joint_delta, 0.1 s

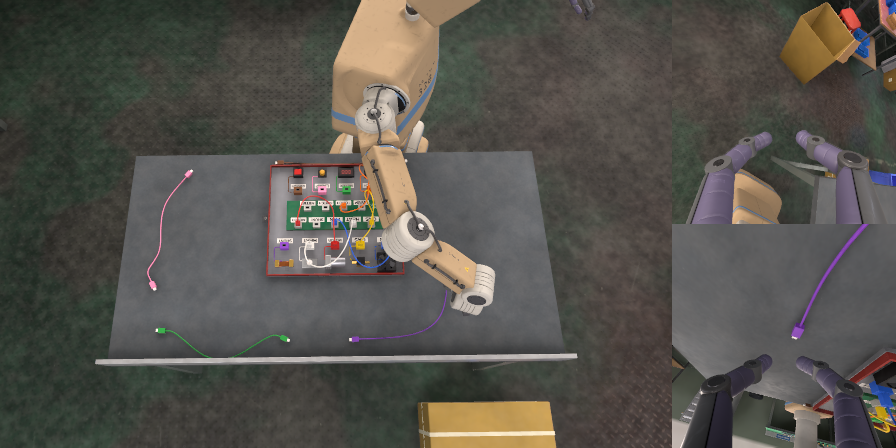R joints 101 62 -125 65 -71 46 -115, 351 -457 69, -8 52 -85, -89 -41 -17, 27, tips 0 -22 146, 0 22 147. L joints 144 56 -124 121 -67 -2 -76, 464 351 284, 59 -2 -81, 53 -74 41, 27, tips 0 22 146, 0 -22 147. Torso joints 480. Base. Camera 159 -903 1437, -12 32 -94, 94 34 0

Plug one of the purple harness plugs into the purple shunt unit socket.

R483485496458476525550500i500501500 L500500500500500500500501t500500500i500500500 B500500500
